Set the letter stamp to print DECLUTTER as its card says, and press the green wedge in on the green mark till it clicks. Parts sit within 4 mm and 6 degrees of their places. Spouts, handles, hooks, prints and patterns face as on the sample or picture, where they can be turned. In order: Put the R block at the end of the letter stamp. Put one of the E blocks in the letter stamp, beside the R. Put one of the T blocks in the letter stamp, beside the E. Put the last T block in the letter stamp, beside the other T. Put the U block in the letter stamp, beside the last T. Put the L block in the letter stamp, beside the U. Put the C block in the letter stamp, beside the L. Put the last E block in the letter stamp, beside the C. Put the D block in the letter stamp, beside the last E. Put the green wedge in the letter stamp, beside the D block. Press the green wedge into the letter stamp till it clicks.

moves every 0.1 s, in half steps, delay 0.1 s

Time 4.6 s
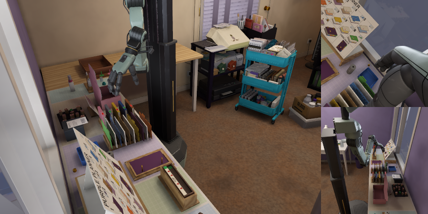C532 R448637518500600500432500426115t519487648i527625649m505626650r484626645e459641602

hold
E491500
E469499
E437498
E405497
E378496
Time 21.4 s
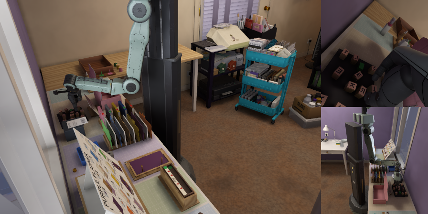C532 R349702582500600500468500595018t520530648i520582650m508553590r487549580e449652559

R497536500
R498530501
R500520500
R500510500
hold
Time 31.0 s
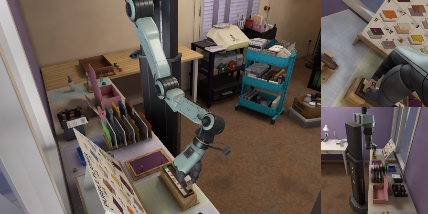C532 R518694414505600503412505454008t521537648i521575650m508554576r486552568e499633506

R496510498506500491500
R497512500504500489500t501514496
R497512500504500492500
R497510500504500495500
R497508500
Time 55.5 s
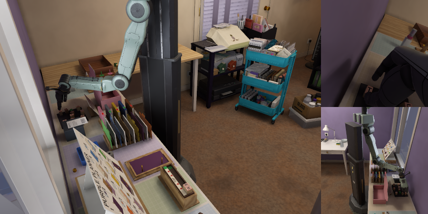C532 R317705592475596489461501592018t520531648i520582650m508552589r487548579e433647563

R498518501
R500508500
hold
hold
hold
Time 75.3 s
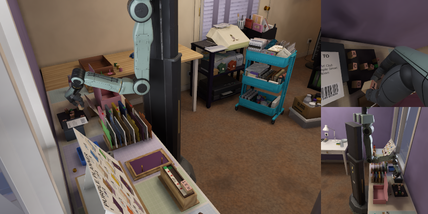C532 R365688563520594529406510533008t520537648i522575650m508554576r487552567e463654559

R550492397494438482500
R551496399495438484500
R551498401495438484500
R553500405496438485500
R556498408496438485500
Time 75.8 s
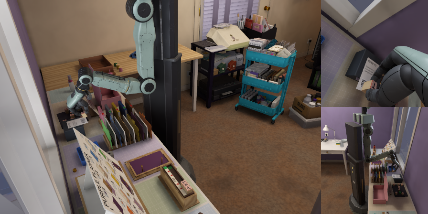C532 R380685532513592538408526470008t520537648i522575650m508554576r487552567e470654560

R555498411498438487500
R555498413497438490500
R557500417497438490500
R557500419497438492500
R558498421497438492500
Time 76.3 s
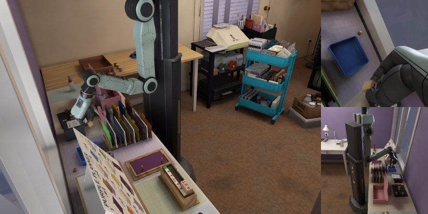C532 R393684511500591542439533428008t520537648i522575650m508554576r487552567e470654561

R562498423497436492500
R563498424495436494500
R567500426494436495500
R572502430494438495500
R576502432494438495500
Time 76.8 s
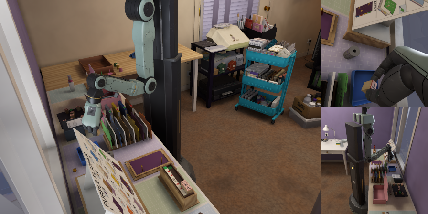C532 R412683488478592532499532405008t520537648i522575650m508554576r487552567e469654559

R580504434494436495500
R583506437494436495500
R587506436494438492500
R592508436494438489500
R596508435493438488500
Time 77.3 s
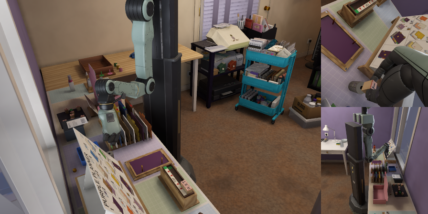C532 R432684471469594513549528417008t520537648i522575650m508554576r487552567e467654556

R600510437495438486500
R604510439495438486500
R604508439495438484500
R604508439495440484500
R607506439495440484500
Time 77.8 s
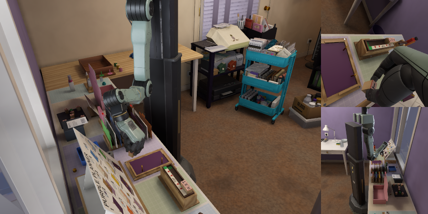C532 R460687453477597493589518459008t520537648i522575650m508554576r487552567e465652544

R607506439494442485500t503516495
R606506437494442485500
R605504440494444485500
R605502443492446486500
R597500449492452486500
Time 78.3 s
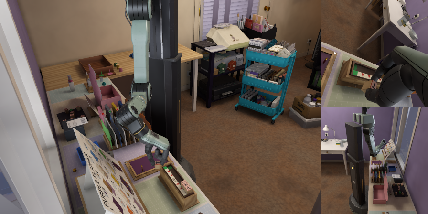C532 R490688436497598480599505512008t520537648i522575650m508554576r487552567e467647523

R584500459493460488500
R561502471493470490500
R538506484495482494500
R520512493498492497500
R506518498
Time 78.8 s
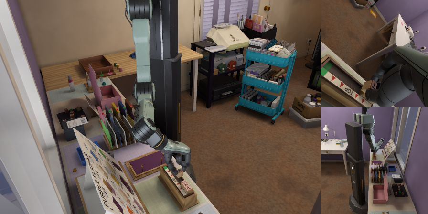C532 R510689426513596476590499544008t520537648i522575650m508554576r487552567e472639507

R502516499
R500508500
hold
hold
R500500500
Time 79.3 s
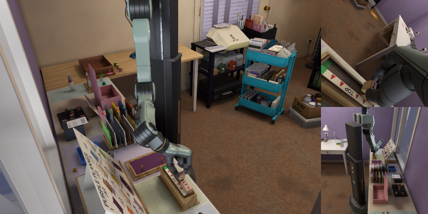C532 R511692426514596476589499545008t520537648i522575650m508554576r487552567e472639507

R500506500498502504500
R503510500494502509500
R504510502493502510500
R504510502494502509500
R502510503494500509500
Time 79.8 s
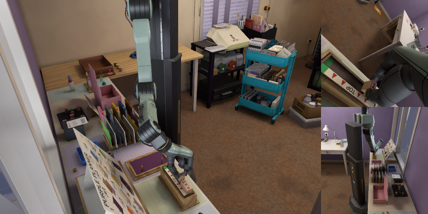C532 R511694426507596472590506544008t520537648i522575650m508554576r487552567e473640509

R502510503494500509500
R504510502496500508500
R503512500498500507500
R501510502
R501508502
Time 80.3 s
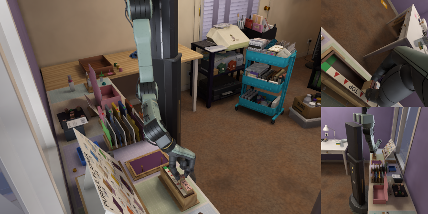C532 R512697426500595469589514543008t520537648i522575650m508554576r487552567e475641511

R501504502
R503502500
R504500502
R504500502
R500502500502500496500
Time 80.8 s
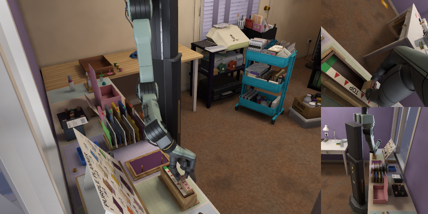C532 R512698427500595469589514543008t520537648i522575650m508554576r487552567e475642512

R496504498504500489500
R494506495506500485500
R494510495508500484500
R494508495508500487500
R495506494504500492500
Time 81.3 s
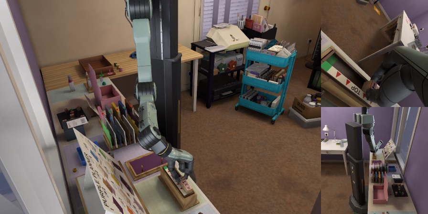C532 R512700426511596474590502544008t520537648i522575650m508554576r487552567e473640509

R498506497502500496500
R499504498
R502502499
hold
hold
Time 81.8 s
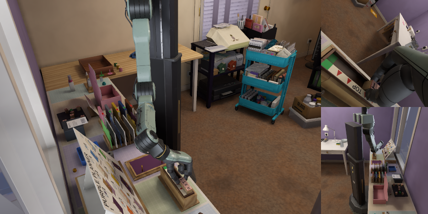C532 R512701426514596476590498544008t521537648i522575650m508554576r487552567e472639507

hold
Rt502514497i502486496
Rt501506499i501494499
Rt500500499i500501500
Rt500500499
Rt500499500
Ri500501500
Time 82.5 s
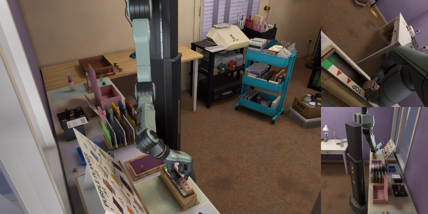C532 R512701426513596475590499544011t521536648i522576650m508554576r487552567e472639507

Rt500498500i499502500
Rt500495500i499506500m500499503r500499502
Ri499505500m500498508r500497507
Rt499497500m500498509r500497508
Rm500499508r500498508
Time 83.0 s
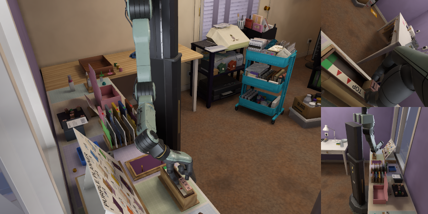C532 R512701425513596475590499544017t520531648i521581650m508553579r487551570e473639507

R500488500m500500503r500499505
R498474501m500500503r500500503
R496464501503504500500m500500503r500500502
R491464504505508504500
R480472510512520509500m499501501
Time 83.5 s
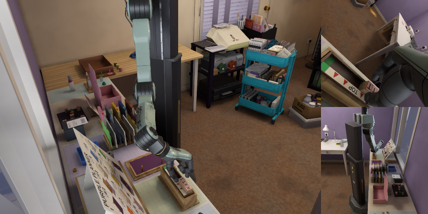C532 R511696426513596476590498543018t520530648i521582650m508552588r487549579e472639507

R466484518518534514500
R455490524522548516500
R449492529526556518500m500500501
R446492531526562518500
R446492531524564519500
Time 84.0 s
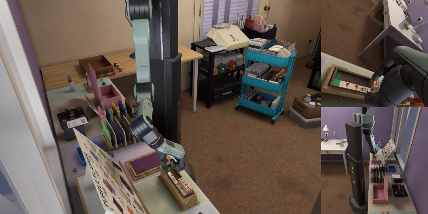C532 R499691432493600495600508503018t520530648i521582650m508552589r487548580e470644515

R444490535522566519500
R443490538519566518500
R437490543517566520500
R431488548514566522500
R417486556511566524500
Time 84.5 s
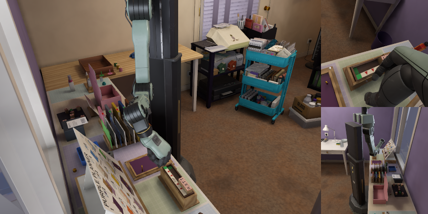C532 R484688443482596520583526451018t520530648i521582650m508552590r487548580e468648525

R403486564509566526500
R393486571507566522500
R390484573506566518500
R394486573504568512500
R402488566500570507500
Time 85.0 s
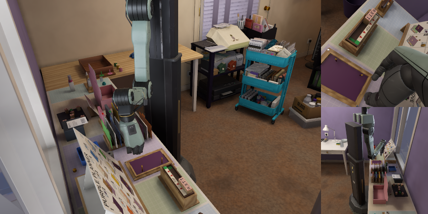C532 R457684462483590539532543415018t520530648i521582650m508552590r487548580e466652541

R410488563501570504500
R415490560500570503500
R419492559498570501500
R423492561497570502500
R424494562498570504500
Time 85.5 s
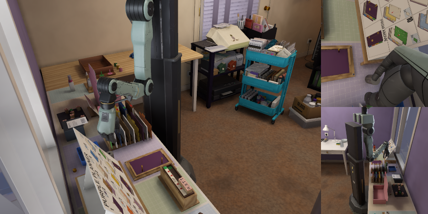C532 R434681479511591541470542414018t520530648i521582650m508552590r487548580e466653553

R426496564499570506500
R426496564500570507500
R424498568502570506500
R423500574503568508500
R422504576506568511500
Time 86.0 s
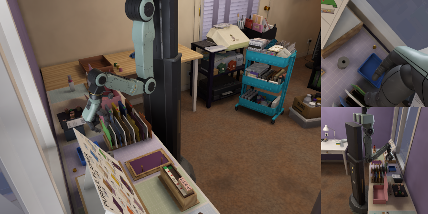C532 R414679497530592524421538452018t520530648i521582650m508552590r487548580e468654559

R420508580506570511500
R420510586507570510500
R419512589506570508500
R421516588503570508500
R422520586500570507500
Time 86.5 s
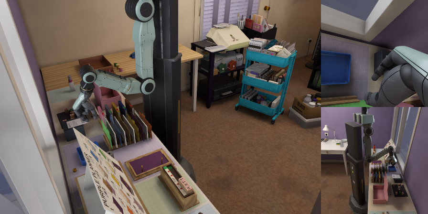C532 R392681519534594505407533514018t520530648i521582650m508552590r487548580e467654559

R427522586496568505500
R428522590491568504500
R425522597489568506500
R420518603490564510500
R419512609491556514500
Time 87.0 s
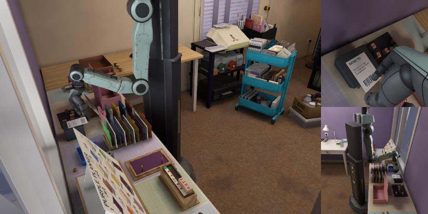C532 R372687543525594478434533568018t520530648i521582650m508552590r487548580e459653557

R417512613495548516500
R416514611499542516500
R425524600502544509500
R435536587502552499500
R449542571504558492500
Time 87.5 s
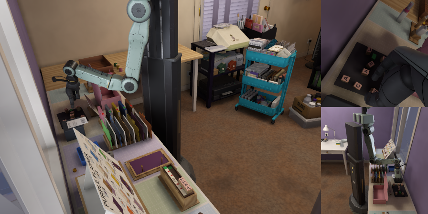C532 R347692574499594466473533591018t520530648i521582650m508552590r487548580e441650562

R460542563504562489500
R473538553505562486500
R483532550508562484500
R491524547514562485500
R497516545516562485500
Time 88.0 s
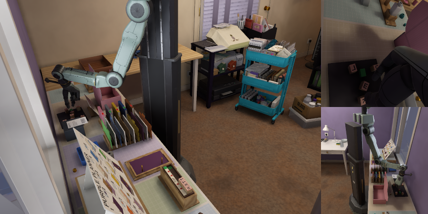C532 R339703591493596473533528590018t520530648i521582650m508552590r487548580e421641566

R505510544518562484500
R511504542521558484500
R514498535522550486500
R513496528520542487500
R510504517514528492500
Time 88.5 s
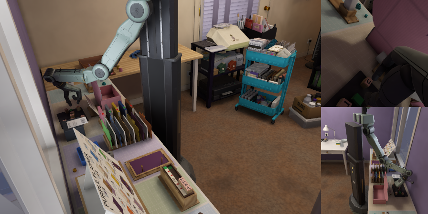C532 R341705602496600493575508566018t520530648i521582650m508552590r487548580e407632569

R506516508508512497500
R502520503503504498500
R501516502
R500508500
hold
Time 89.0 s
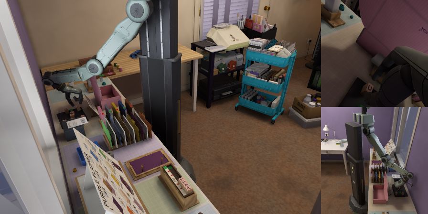C532 R342708605500600500583499555018t520530648i521582650m508552590r487548580e400626571

hold
R500506497
R502514496
R500518497
R502518499
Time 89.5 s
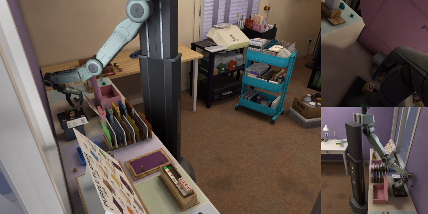C532 R343710604500600500583500555018t520530648i521582650m508552590r487548580e400626571

R502514499
R500510500
hold
hold
R500500500
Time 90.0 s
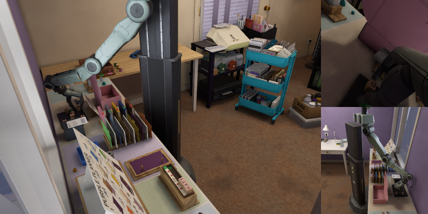C532 R343713604500600500583500555018t520530648i521582650m508552590r487548580e398625571

hold
Rt500501500i500497499
Rt500504501i500494500
Rt500508500
Rt500506500i500496500
Rt500505500i500494500
Rt500501499i500496499
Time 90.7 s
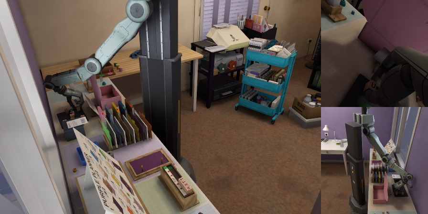C532 R343714604500600500583500555010t520536649i521577650m508552590r487548580e398625571

Rt500508498i501491498m500500497r500500498
Rt501514495i502486495m500499496r500500496
Rt502517495i503485495
Rt502517495i503484495m500500496r500500496
Rm500500496r500500497
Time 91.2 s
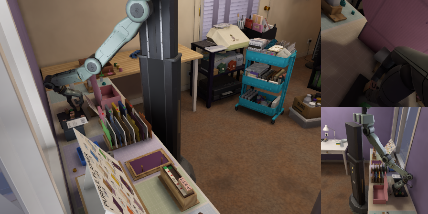C532 R343714604500600500583500555007t519537648i521574650m508552586r487549576e398625571

Rm500500496r500500497
Rm500500496r500501497
hold
R500494500m500500496r500501497
R500488500
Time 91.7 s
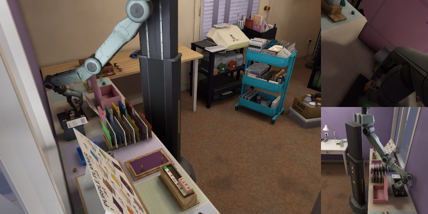C532 R343713604500600500583500555007t519537648i522574650m508552580r487550571e398625571

R500476500m500501497r500501497
R500464500
R499454498498498501500
R495452494495494504500m500501499r499501499
R487456482492486509500
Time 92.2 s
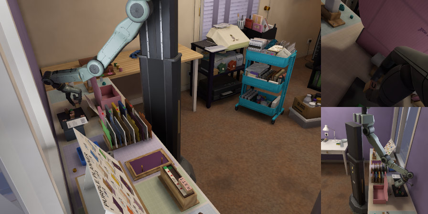C532 R342706604500600500583501556008t519537648i522574650m508553577r487551568e402628570

R479462473485478514500
R476462465483470518500
R477460460483466520500
R482458456484464522500
R488456454485462524500
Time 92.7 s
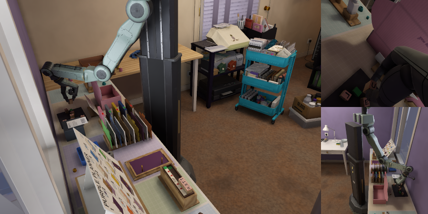C532 R337694596488598485567519572008t519537648i522574650m508554576r486551567e411636567

R495452451487460522500
R502448446491460522500
R511448442495462524500t503516496
R520448437497464522500
R533452427501468522500
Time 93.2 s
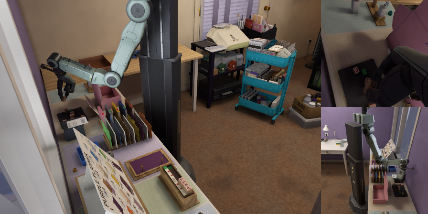C532 R335680581475592469530538588008t519537648i522575650m508554576r486551567e425644563

R546460418506474521500
R560478407507484520500
R572494400508492514500
R581504401507492510500
R583508404506490508500
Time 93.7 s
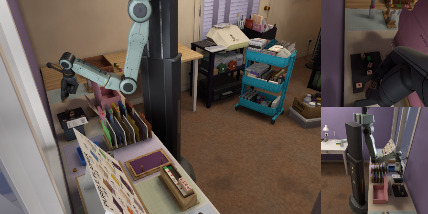C532 R349671557465588469504535594008t520537648i522575650m508554576r486551567e447651557

R583508407502480506500
R584504409500468500500
R585500410500458497500
R584498412502450496500
R585502413505444494500
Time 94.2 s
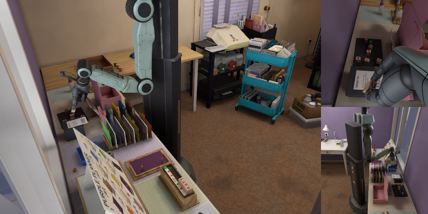C532 R372671531470588464480531593008t520537648i522575650m508554576r486551567e467654559

R584504416507440492500
R583506417510436493500
R583508417511436494500
R586510418509436496500
R588510418509438498500
